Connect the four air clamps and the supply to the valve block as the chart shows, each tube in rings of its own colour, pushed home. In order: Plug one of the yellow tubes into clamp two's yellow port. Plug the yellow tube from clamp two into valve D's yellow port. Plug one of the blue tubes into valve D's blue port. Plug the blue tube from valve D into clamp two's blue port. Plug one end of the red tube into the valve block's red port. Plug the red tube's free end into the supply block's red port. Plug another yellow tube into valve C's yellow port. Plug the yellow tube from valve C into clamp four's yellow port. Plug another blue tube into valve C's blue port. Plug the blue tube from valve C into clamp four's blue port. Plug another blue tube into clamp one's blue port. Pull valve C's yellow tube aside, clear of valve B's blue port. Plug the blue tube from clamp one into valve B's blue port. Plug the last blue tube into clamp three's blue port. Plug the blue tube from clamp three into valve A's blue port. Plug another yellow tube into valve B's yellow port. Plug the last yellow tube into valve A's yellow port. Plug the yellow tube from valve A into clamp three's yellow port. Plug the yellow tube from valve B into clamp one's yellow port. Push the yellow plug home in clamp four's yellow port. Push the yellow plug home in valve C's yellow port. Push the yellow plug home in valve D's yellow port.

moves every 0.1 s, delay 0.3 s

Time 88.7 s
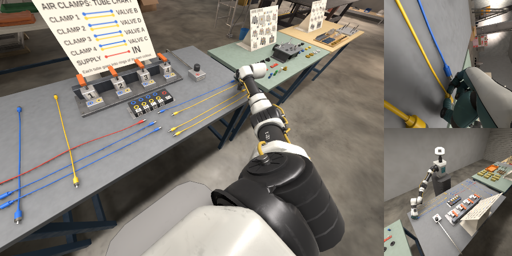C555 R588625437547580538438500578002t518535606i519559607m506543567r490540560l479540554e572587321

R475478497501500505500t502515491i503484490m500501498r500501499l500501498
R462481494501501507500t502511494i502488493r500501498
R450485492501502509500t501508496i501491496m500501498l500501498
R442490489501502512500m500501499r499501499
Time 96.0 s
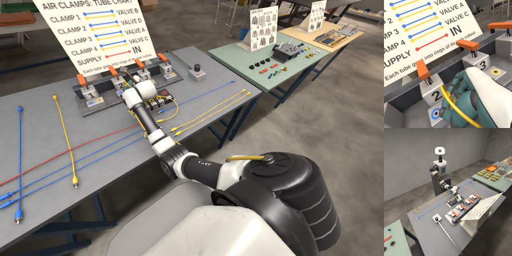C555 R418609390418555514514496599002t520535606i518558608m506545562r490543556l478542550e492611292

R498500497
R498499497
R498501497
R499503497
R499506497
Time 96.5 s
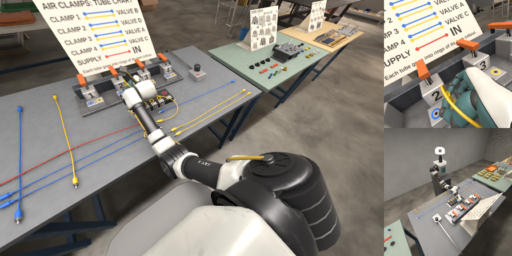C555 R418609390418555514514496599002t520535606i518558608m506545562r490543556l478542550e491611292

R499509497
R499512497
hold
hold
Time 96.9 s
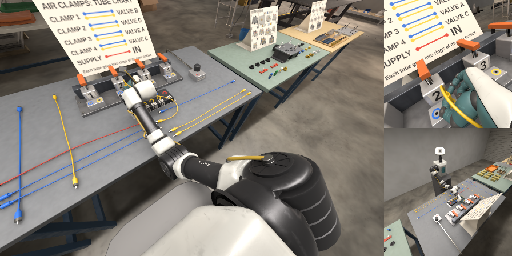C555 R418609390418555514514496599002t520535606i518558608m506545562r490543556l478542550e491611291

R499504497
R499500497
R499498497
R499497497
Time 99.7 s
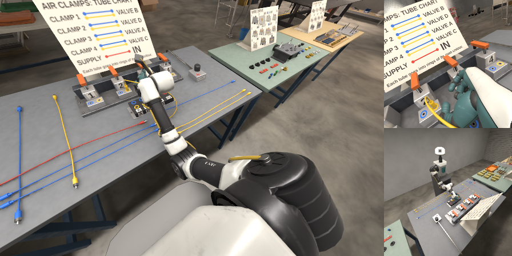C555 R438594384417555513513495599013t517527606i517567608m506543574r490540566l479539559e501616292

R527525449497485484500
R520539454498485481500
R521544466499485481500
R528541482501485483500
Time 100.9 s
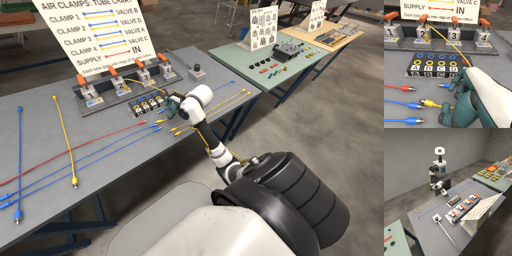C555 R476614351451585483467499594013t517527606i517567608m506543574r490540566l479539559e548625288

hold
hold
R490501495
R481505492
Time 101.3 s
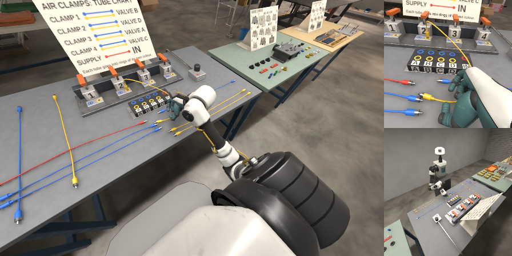C555 R478614350453586482465500594013t517527606i517567608m506543574r490540566l479539559e552624289

R474509489
R475513489
R482516491
R491517495t500505500i500495500
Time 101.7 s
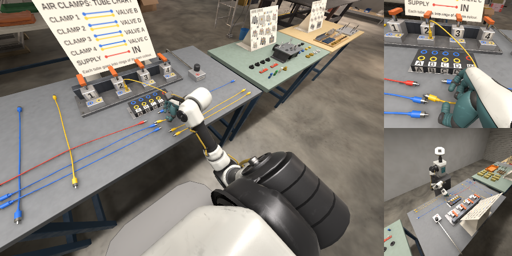C555 R473616348452586482465500594013t517527606i517567608m506543574r490540566l479539559e543627285

R497514497
R499510498i500495500
R499505499t500502500i501495500
Ri501495500
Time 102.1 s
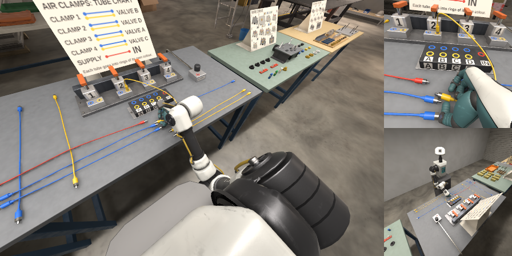C555 R467623346453586482465500594010t517529606i518564608m506543574r490540566l479539559e529630275

Rt500502500i500495500
R500500498t500503500i500498500
Rt500503498i500496498
Rt501511495i502489494m500500497r500501498l500501498
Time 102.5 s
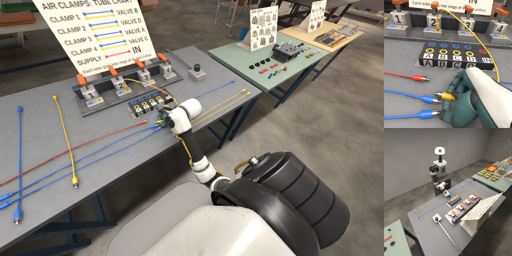C555 R467625346453586483465500594004t517532606i519559608m506543574r490540566l479539559e528631273

Rt502517490i504483489r500500497l501500497
Rt503519489i504482488m500500497l501501497
Ri504482489m500500497r500500497l501501498
R499499499m500500497r500500497l501500498
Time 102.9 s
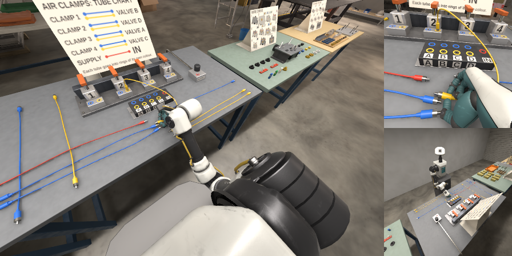C555 R467625346453586483465500594001t517534606i519557607m506543573r490541565l478539558e529631273

Rm500500497l500500498
Rt502519489m500500497r500500497l500500498
R499495499
R499487500501499500500m500500497r500501497l500501498
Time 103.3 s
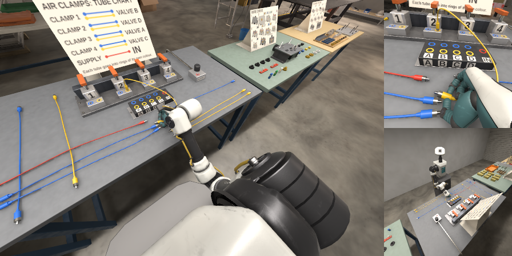C555 R467625346453586483465500594000t518534606i519556607m506543569r490540561l479540555e529631273

R497480503503496499500t502518489i504483489m500500497l500501498
R496477507507492497500t501514493i503486493r500501498
R495479511511488495500t501509496i502491496m500501498r499501498l500501498
R494485514515485494500
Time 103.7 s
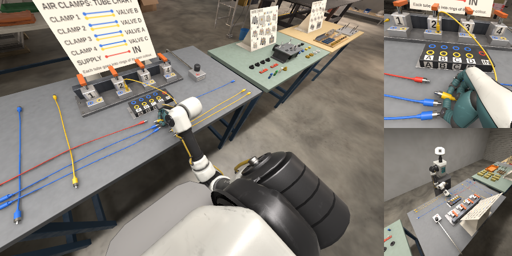C555 R467623346453587483464499593000t518535606i519556607m506543565r491541558l479541553e528630274

R494491517518483494500m500501499r499501499
R494494518519481494500t501511495i501489494r500502499
R495493518521481494500t501513493i501487492m500501500
R496491517522482494500t502515492i503486491r500501500
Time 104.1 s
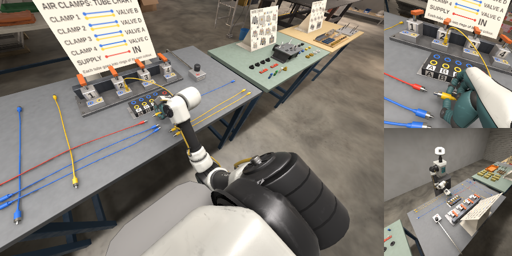C555 R465616352462592491448487584001t518534607i520557608m506544563r490542556l478542550e525628282

R496489515522482495500t502517491i503484490
R497487513522482495500t503518489i503483488
R497486512523483495500t502520487i504482487
R497486511523483495500
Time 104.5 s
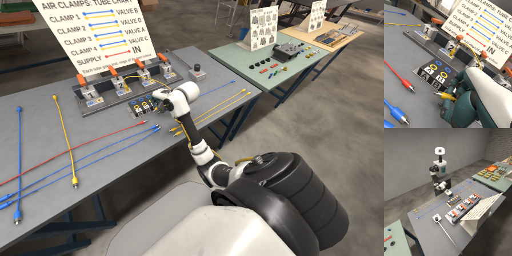C555 R463614360471595510426471560002t518534607i518556608m506545563r490543555l478542550e526626288

R498487510523484495500t502520488
R498489509523484495500
R498491509523483494500
R498492509523483494500
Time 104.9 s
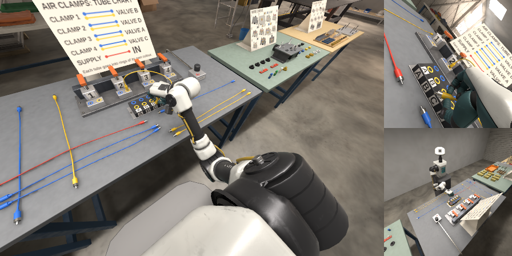C555 R462608367473590533412463529001t518535606i519556608m506545563r490543556l478542550e529624293

R498493509523484494500
R498494509524485494500
R498493510524486494500
R499493511523486494500
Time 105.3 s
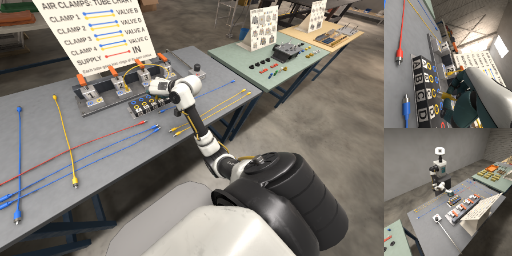C555 R461605372469578555406467495001t518535606i519556608m506545563r490543556l478542550e533622296

R499494510522487495500t503518489i504483489
R499496509520489496500i504482488
R499498508518491496500i504483489
R499499507515493497500t502514492i503487492m500500499
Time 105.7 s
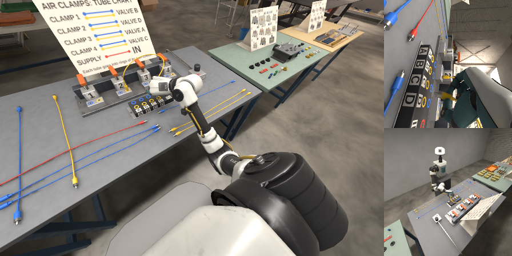C555 R461602377463559571407482467001t518535606i519556608m506545563r490543556l478542550e537621299

R499504505512495498500t501510495i502491495r500501499l500501500
R500509503508497498500t501509495
R500509500505498499500
Rl500499501
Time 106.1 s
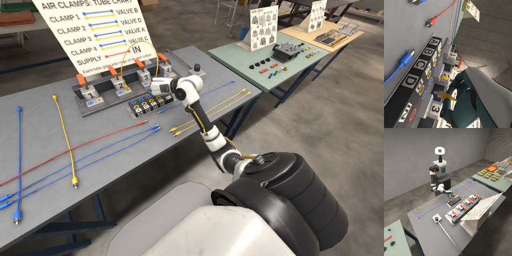C555 R460601381456543579412496453002t518534606i519556608m506545562r490543556l478542550e540620300

R500500499
Rt500510495m500500501r500499501
hold
hold
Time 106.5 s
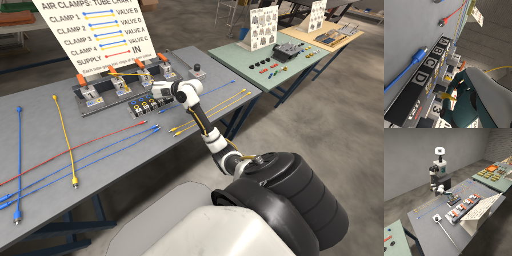C555 R460605382455539580413500451002t518534606i519556608m506545562r490544555l478542550e541621299

hold
hold
hold
hold
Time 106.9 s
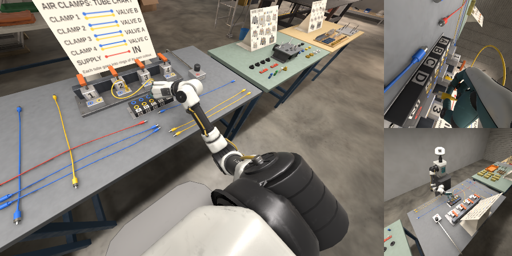C555 R460605382455539580413500451002t518534606i519556608m506545563r490543556l478542551e541621299

hold
hold
hold
R499499498498500502500
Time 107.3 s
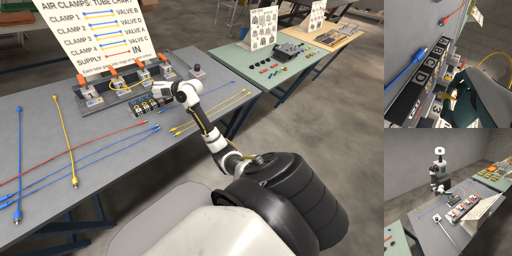C555 R460605382455539580413500451002t518534606i519556608m506545563r490543556l478542551e541621299

R499500499495500503500
R499501499494500504500
R499501499495500504500
R499504499
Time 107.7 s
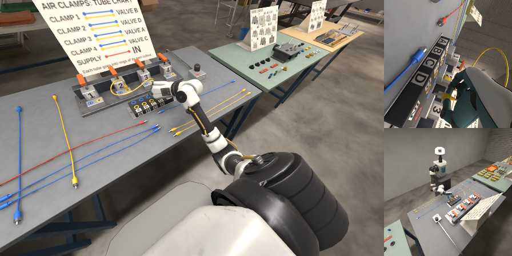C555 R460605382454540579413497451002t518534606i519556608m506545563r490543556l478542551e542621299

R500506499
R500507498
R500506497
R500507497
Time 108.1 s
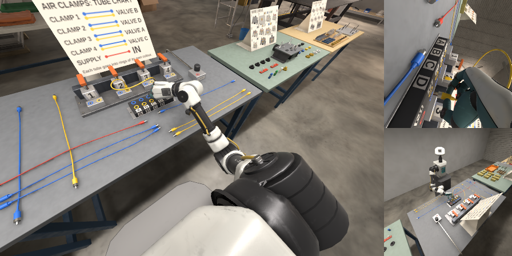C555 R459607382452542577413491451002t517534606i519556608m506545563r490543556l478542551e543620299

R501509497t501512494i501488494
R501511498t502514493i502486492
R501511499t504516492i501485491
Rt505517490i499483488
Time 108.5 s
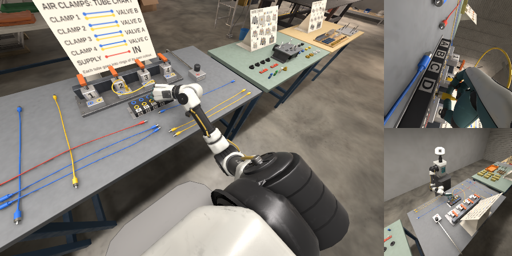C555 R459610382452542577413491451002t516534606i520556608m506545563r490543556l478542551e544621298

Rt507519489i503481487
hold
hold
hold
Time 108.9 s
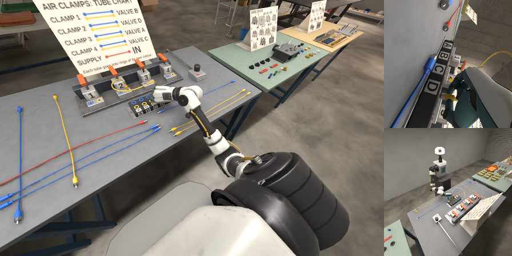C555 R459611382452541577413491451001t513535605i518557608m506545563r490543556l478542551e544622297

hold
R500503500
R501502501
R501504501
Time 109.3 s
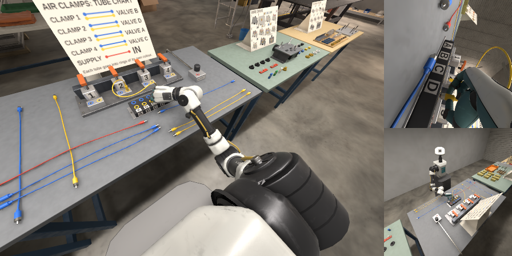C555 R459611382452542577413491451001t513535605i518556608m506545563r490543556l478542551e544622297

R501507500
R501510500
R501511500
hold
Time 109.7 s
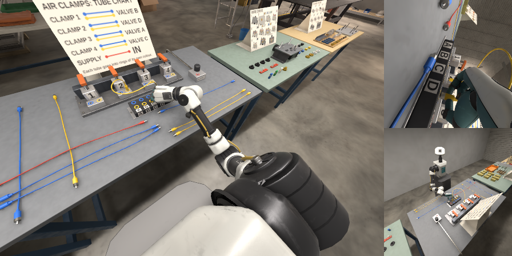C555 R460612382452542577413491451001t513535605i518557608m506545563r490543556l478542551e544621298

hold
hold
R500504500
R500501500
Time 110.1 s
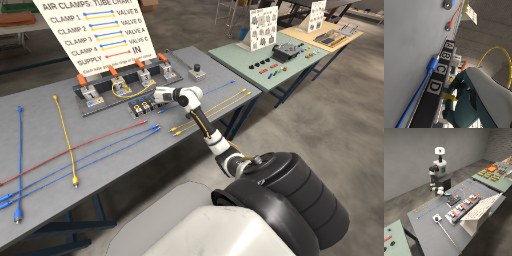C555 R460613382452541577413490451001t513535605i518557608m506545563r490543556l478542551e545622297

R500499500
R501497500
hold
hold
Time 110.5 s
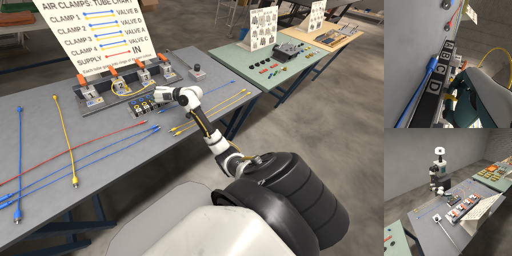C555 R460612382452542577413491451001t514535605i518556608m506545563r490543556l478542551e544622297

hold
Rt505513493i503487491m500499502r500499502l501500501
Rt503502499i500500497m500498507r500499504l501498505
Rt503494501i499509500m500500508r500497507
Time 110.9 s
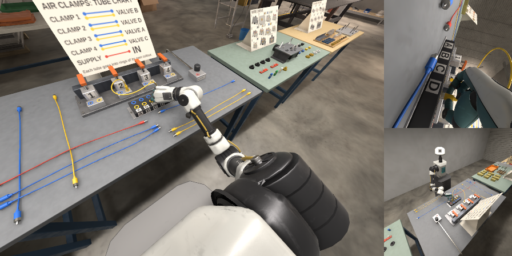C555 R460612382452543577413491451001t514535606i519556608m506545563r490543556l478542551e545621297

Rt503492501i499510500m500500508r500498507l501498506
Rt502491502i499509500m500500505
Rt500496500i499504500m500499503l500500503
Rt500499500i500501500r500500502
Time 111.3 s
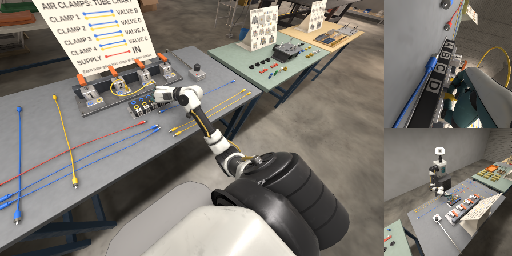C555 R460612382452542577413491451006t517532606i518562607m506544570r490541562l478540556e545621297

Ri500499500l500500501
R501496495t500501500
R503494491
R506492487
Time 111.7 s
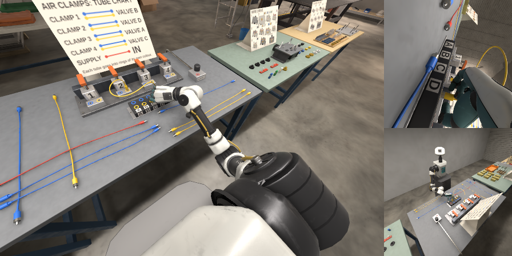C555 R460612382452542577413491451014t518527607i517568608m506543574r490540566l478539559e545621297

R508490486
R509483486496500499500
R509479488492500499500
R509480491486500498500
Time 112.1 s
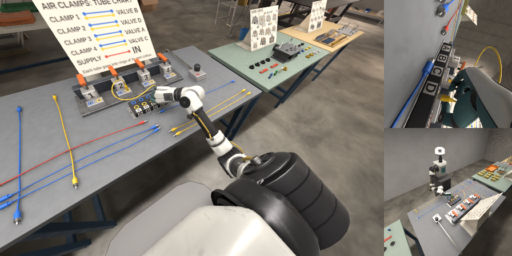C555 R462610378452542577413491451013t518527607i517567607m506543574r490540566l479539560e547622296

R511485493480500496500
R516487496475502494500
R521487499472505493500
R526483505472508493500
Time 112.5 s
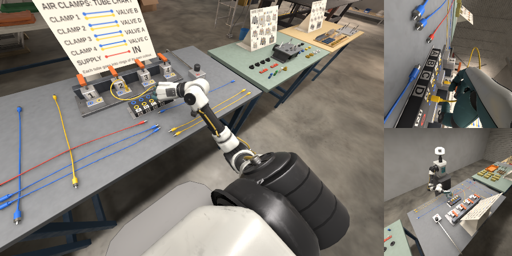C555 R466604374454554570413486453013t518527607i517567607m506543574r490540566l479539560e553618300

R530478511473511493500
R534471518475515495500
R537467523477519496500
R538469526478521498500
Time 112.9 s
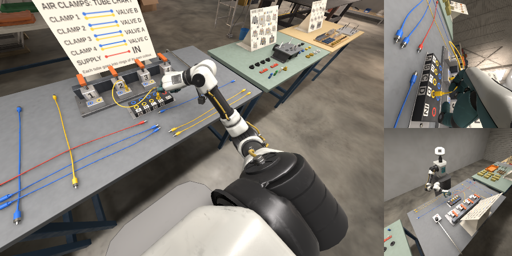C555 R476599374465581547408479468013t518527607i517567607m506543574r490540566l479539560e560607311

R536476525479522500500
R532487523480522502500
R528499519480522502500
R523512515479522503500
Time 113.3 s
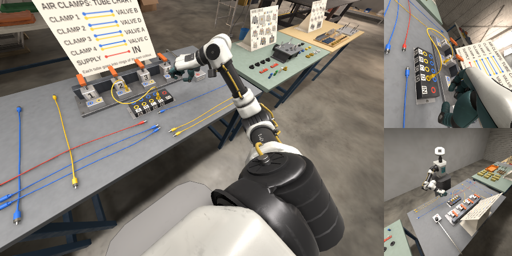C555 R492588384478595524403477501013t518527607i517567607m506543574r490540566l479539560e566592321

R518521511479521503500
R511529506479521504500
R505533502480521504500
R500534496481520505500
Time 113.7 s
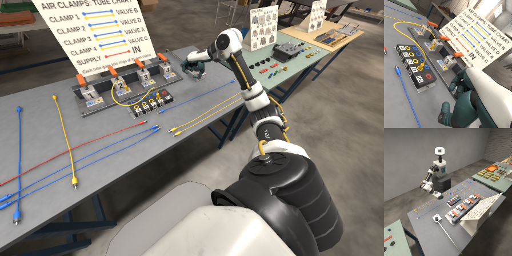C555 R503590391478598501410480538013t518527607i517567607m506543574r490540566l479539560e571586322

R497532492483519505500
R497528490486517505500
R498522490488515504500
R500517490491513503500
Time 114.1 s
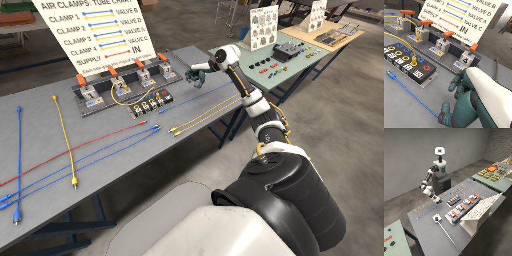C555 R504604390469593480426490567013t518527607i517567607m506543574r490540566l479539560e573589319

R501513491493511502500
R501506494496506501500
hold
R499498499
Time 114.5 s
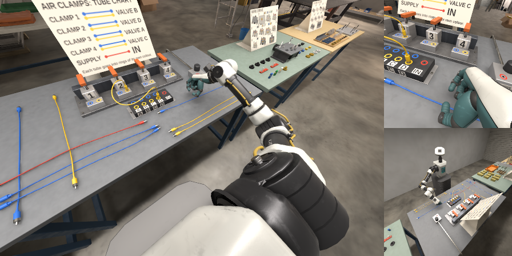C555 R503614387459587473442498581013t518527607i517567607m506543574r490540566l479539560e578591314

hold
R498499498
R492501494
R484504489
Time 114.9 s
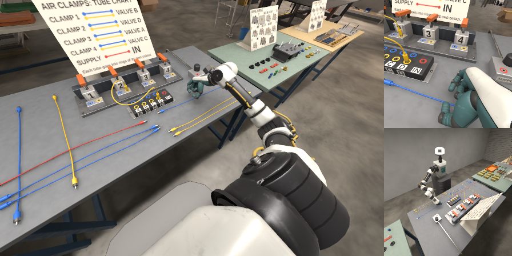C555 R503615386458586472445500583013t518527607i517567607m506543574r490540566l479539560e580591312

R478508486
R477512486
R483515490
R491516493t500504500i501495500
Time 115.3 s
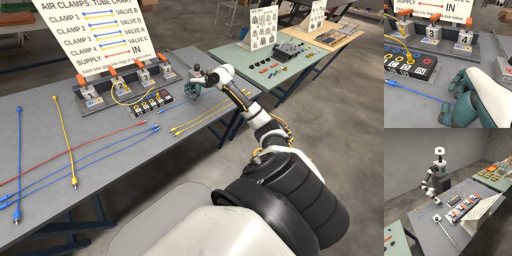C555 R499617383458586472445500583013t518527607i517567607m506543574r490540566l479539560e578594312

R497514496
R499510498
Rt500502499i500495500
R500500499t500502500
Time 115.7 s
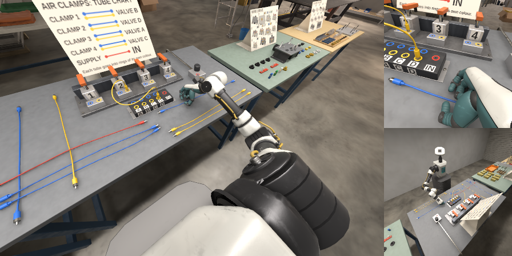C555 R493623380458586472445500583010t518529607i518565608m506543574r490540566l479539560e572603309

Ri500495500
Rt500503500i501495500
Rt500503500i501495500
Rt499504500i500495500
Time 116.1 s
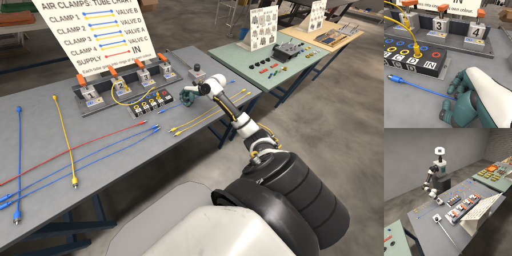C555 R493625380458586472445500583004t518532606i518559608m506543574r490540566l479539560e571604308

Ri500495500
Rt499503500i500496500
Rt500503500i501496499
R500497498t500503500i501496499
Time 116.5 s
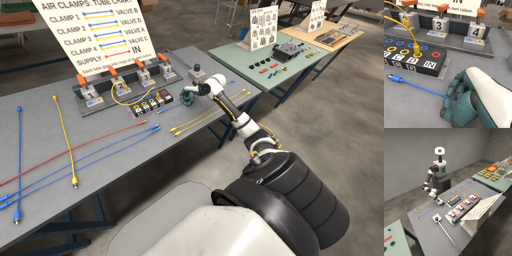C555 R493625380458586472445500583000t518536606i519553608m506543574r490540566l479539560e571604308

R500495497t500504500
R501493495t499505500
R503492492500498500500t500503498i500497498
R506494487500497500500t501510493i502490492m500500498r500500498l500500498
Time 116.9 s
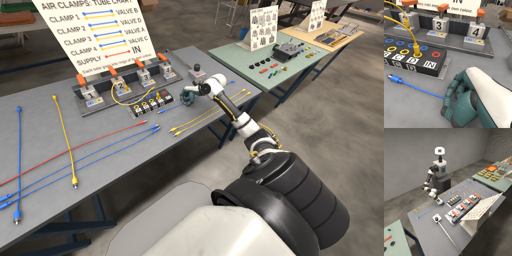C555 R493625380458586472445500583000t518538607i520551608m506543574r490540566l479539560e571604308

R508496484500496500500t502517488i504483486m500500497r500500497l501500497
R509498483500496500500t503521485i505481484m500500497
R509499484500496500500m500500497r500500497l501501497
R507501486500497500500m500500497r500500497
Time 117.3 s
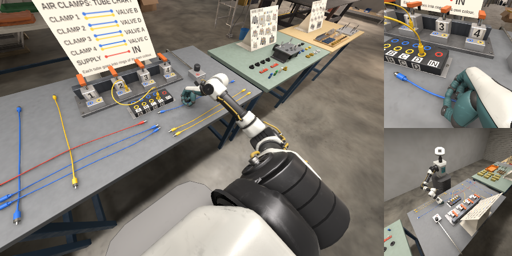C555 R495623376459586471443500582000t518538607i519551608m507543573r490540565l479539559e576601307

R505502488500497500500m500500497r500500497l500500498
R503502491500498500500m500500497r500500497l500500498
R502501495m500500497l500500498
Rm500500497r500501497l500501498
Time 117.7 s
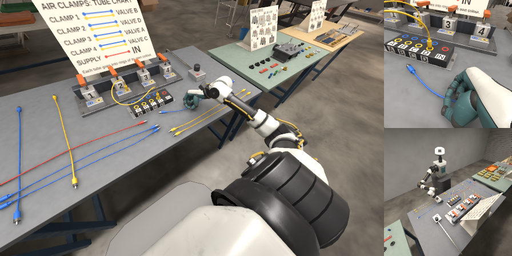C555 R499624370460586469439500579000t518538607i519550608m507543569r490540561l479540555e586593306

R500499499m500500497l500501498
Rm500501498
Rm500501498r499501499l500501499
Rl500501499
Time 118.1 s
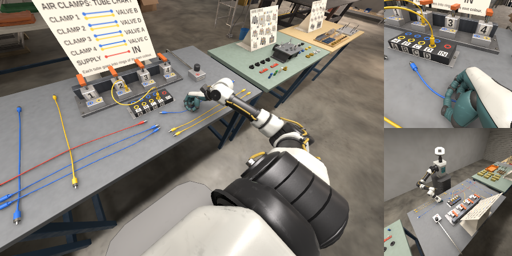C555 R500625369461586468437500578000t518538607i519550608m507543565r491540558l479540553e589590305

Rm500501499r499501499
Rr500501499
Rr500502499
hold
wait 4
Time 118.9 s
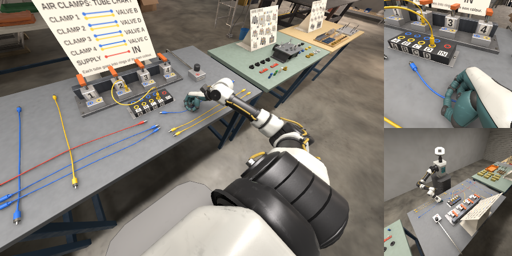C555 R500625369461586468437500578000t518538607i519550608m507545563r490543556l478542551e589590305

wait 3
R501497496500498500500
R503496494500497500500
R505496491501496500500
R506497489501496500500
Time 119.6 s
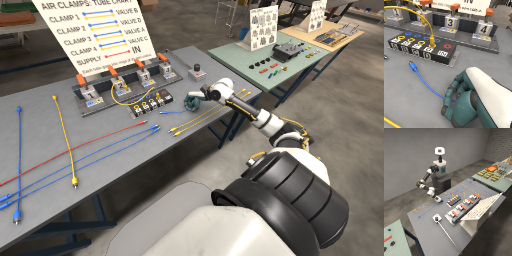C555 R500625369461586468437500578000t518538607i519550608m507545563r490543556l478542551e589590305

R505499489500496500500
R504501491500497500500
R502501494500498500500
hold
